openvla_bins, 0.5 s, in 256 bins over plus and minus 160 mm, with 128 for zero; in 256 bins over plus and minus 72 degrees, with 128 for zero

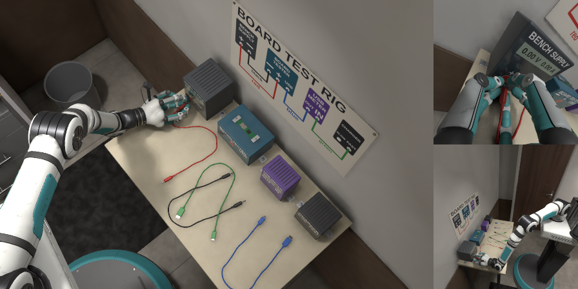R -112 -138 1502, 86 -30 42, 36 93 -8, 22, tips 0 -19 146, 18 -6 147, 11 15 146, -11 16 147, -17 -6 146. Base. Camera 1369, -1 -39 -92

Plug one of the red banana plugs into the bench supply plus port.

123 133 125 127 120 114 35 128 128 128 128 128 128 128 128 128 128 128 128 128 128 128 128 128 128
